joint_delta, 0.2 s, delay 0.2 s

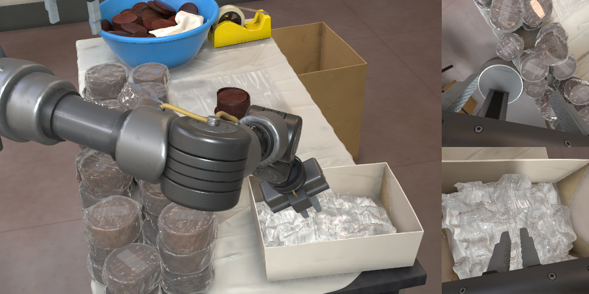R joints 107 91 -130 106 -39 -19 -126, 441 -620 819, 49 -12 -86, 57 -71 42, 16. L joints 144 -14 -130 94 -29 48 -154, 454 -57 1079, 0 0 -100, 0 -100 0, 110. Torso joints 686. Camera -423 -1016 1617, 68 47 -57, 54 -84 -4

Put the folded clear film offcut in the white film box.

R526534551531414504509540
